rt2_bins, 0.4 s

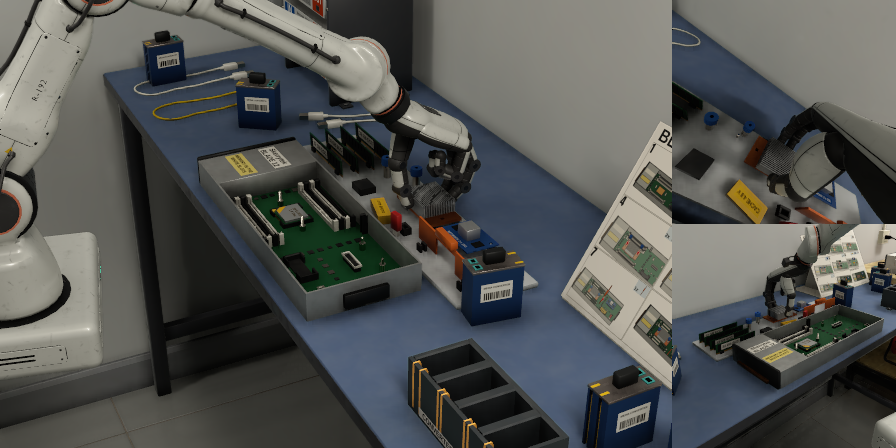R 739 97 924, 2 1 -100, 98 21 2, 55, tips 22 27 176, 34 104 178, 9 104 178, -14 58 81, -31 59 73. Base. Camera 286 -1494 1805, 16 86 -49, 98 -19 -2

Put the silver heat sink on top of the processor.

0 113 130 159 128 128 128 178 128 128 128 128 128 128 128 128 128 127 129 128 128 129 128 128 128 128
